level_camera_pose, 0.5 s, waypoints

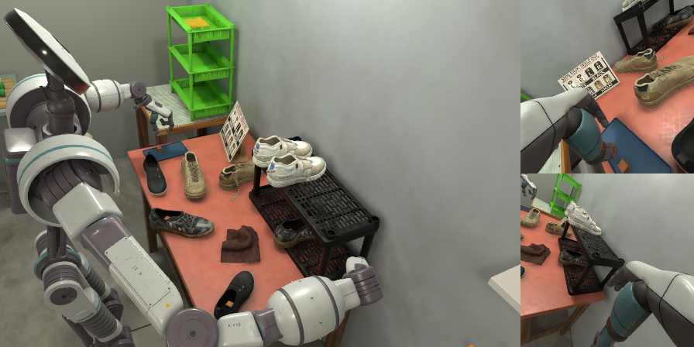R 347 1097 886, 5 98 17, 30 -18 94, 119, tips 21 -12 152, 30 128 154, 6 128 155. L -411 1250 1958, 1 100 0, -98 1 -19, 21, tips 21 -29 154, 23 -87 154, 8 -54 92. Base. Camera 1399, 4 61 79, 100 -7 0
R587774472505598517530482594119t500500500i500500500m500500500 L397813740501600500402501481021t500500500i500500500m500500500 B500500500

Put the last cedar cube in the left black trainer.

L390827746501600500414501449020
